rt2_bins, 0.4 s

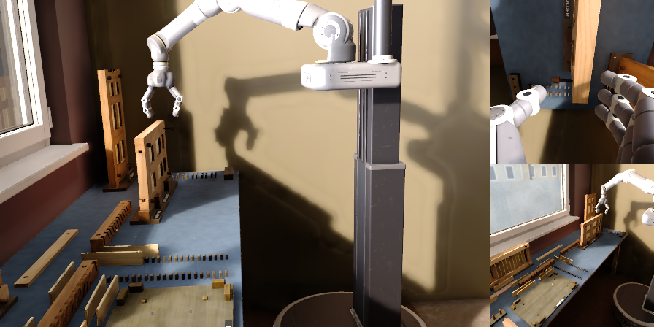R 706 -347 328, 2 0 -100, 100 -1 2, 81, tips 0 -53 176, 30 51 178, 0 51 178, -30 51 178. Base. Camera 423 1704 529, -2 -98 -21, -100 3 -4

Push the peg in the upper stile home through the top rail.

0 126 128 118 128 128 128 119 128 127 128 128 128 128 128 128 128 128 128 128 128 128 128
